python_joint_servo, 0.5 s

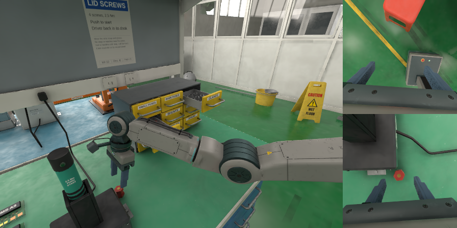R joints 69 13 35 17 -97 -57, 832 -366 82, 16 18 -97, 75 -67 0, 62. L joints -15 145 121 134 -51 23, 450 378 235, 0 0 -100, 0 -100 0, 110. Torso joints 621. Camera 601 12 531, 9 -89 -45, -100 -9 -2
right.servo_j([1.202, 0.231, 0.614, 0.296, -1.695, -0.998])
right.gripper.move(0.062)
left.servo_j([-0.254, 2.526, 2.119, 2.343, -0.891, 0.393])
left.gripper.move(0.110)
torso.move(0.621)

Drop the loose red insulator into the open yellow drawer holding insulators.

right.servo_j([1.166, 0.220, 0.552, 0.299, -1.591, -1.015])
right.gripper.move(0.054)
left.servo_j([-0.254, 2.526, 2.119, 2.342, -0.891, 0.394])
